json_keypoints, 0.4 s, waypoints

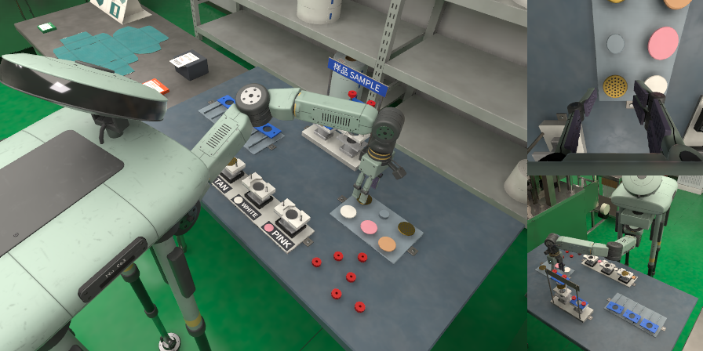R 657 -360 64, 0 1 -100, -98 20 0, 60. Base. Camera -110 -538 899, 55 40 -73, 59 -81 0
{"arm": {"points": [657.5, -361.1, 183.5, 696.0, -368.4, 63.3, 618.1, -352.2, 63.7]}, "base": [0.0, 0.0, 0.000]}

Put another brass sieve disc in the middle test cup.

{"arm": {"points": [657.2, -358.2, 154.0, 696.2, -366.1, 34.0, 618.2, -349.8, 34.0]}}
